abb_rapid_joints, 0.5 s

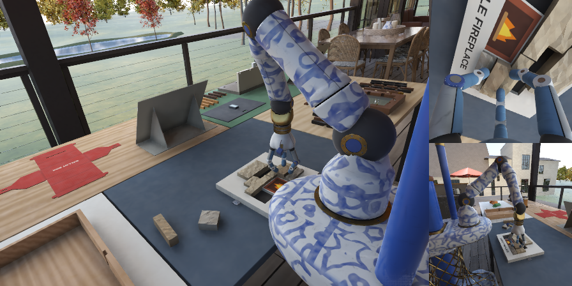R joints -1 43 -39 126 53 31 -75, 353 -196 49, -4 0 -100, 100 -7 -4, 41, tips 0 -31 147, 22 13 146, -24 14 146. Torso joints 583. Base. Camera -72 534 600, 65 -61 -46, -71 -69 -10
MoveAbsJ [-0.9,43.3,-39.0,126.1,52.7,31.1,-75.0], vmax, fine, tool0;
g_MoveTo 40.9;
Set_thumb [0.0,-31.3,147.4];
Set_index [22.1,13.5,145.9];
Set_middle [-24.4,14.2,145.7];
Set_torso [583.0];
Set_base [0.0,0.0,0.0];

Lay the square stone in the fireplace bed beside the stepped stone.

MoveAbsJ [-6.8,37.0,-40.5,130.8,50.7,28.6,-73.3], vmax, fine, tool0;
g_MoveTo 76.1;
Set_thumb [0.0,-48.2,147.2];
Set_index [41.9,24.4,147.0];
Set_middle [-41.7,24.5,146.8];
Set_base [-0.2,0.2,0.0];
